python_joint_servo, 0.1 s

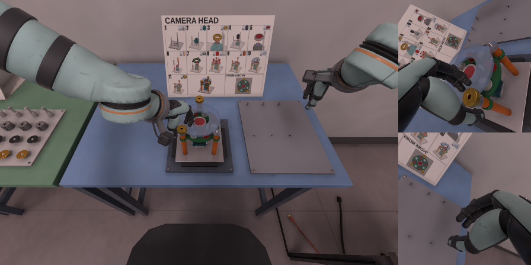R joints 124 90 -113 132 -136 82 -112, 448 -288 203, 0 0 -100, 94 -35 0, 23, tips 13 22 105, 20 57 105, 5 57 105. L joints 132 52 -123 133 -139 39 -96, 398 45 149, 0 0 -100, -79 61 0, 39, tips 13 -13 105, 20 -65 106, 5 -65 105. Torso joints 252. Base. Head 0 48. Camera 131 -1 509, 58 0 -82, 0 -100 0
right.servo_j([2.161, 1.575, -1.973, 2.311, -2.371, 1.432, -1.955])
right.gripper.move(0.023)
right.move_thumb(0.013, 0.022, 0.105)
right.move_index(0.020, 0.057, 0.105)
right.move_middle(0.005, 0.057, 0.105)
left.servo_j([2.312, 0.909, -2.143, 2.320, -2.421, 0.684, -1.680])
left.gripper.move(0.039)
left.move_thumb(0.013, -0.013, 0.105)
left.move_index(0.020, -0.065, 0.106)
left.move_middle(0.005, -0.065, 0.105)
torso.move(0.252)
base.move(0.000, 0.000, 0.000)
head.move(-0.001, 0.839)

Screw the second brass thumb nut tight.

right.move_index(0.020, 0.058, 0.105)
right.move_middle(0.005, 0.058, 0.105)
left.gripper.move(0.034)
left.move_thumb(0.013, -0.016, 0.105)
left.move_index(0.020, -0.060, 0.106)
left.move_middle(0.005, -0.061, 0.105)
head.move(-0.002, 0.837)
